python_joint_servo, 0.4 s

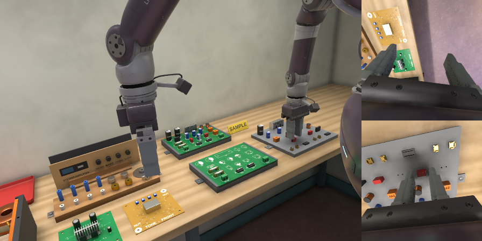R joints 49 24 59 86 1 12 -16, 267 -427 33, 0 1 -100, 57 82 1, 30. L joints -1 37 -2 99 0 46 37, 494 178 235, 0 0 -100, -59 81 0, 94. Torso joints 755. Base. Camera 205 538 482, 47 -81 -36, -88 -46 -11
right.servo_j([0.859, 0.417, 1.025, 1.496, 0.020, 0.209, -0.275])
right.gripper.move(0.030)
left.servo_j([-0.022, 0.640, -0.034, 1.730, 0.004, 0.807, 0.646])
left.gripper.move(0.094)
torso.move(0.755)
base.move(0.000, 0.000, 0.000)

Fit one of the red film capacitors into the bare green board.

right.servo_j([0.859, 0.464, 1.035, 1.463, -0.004, 0.179, -0.250])
left.servo_j([-0.023, 0.639, -0.033, 1.731, 0.003, 0.807, 0.647])
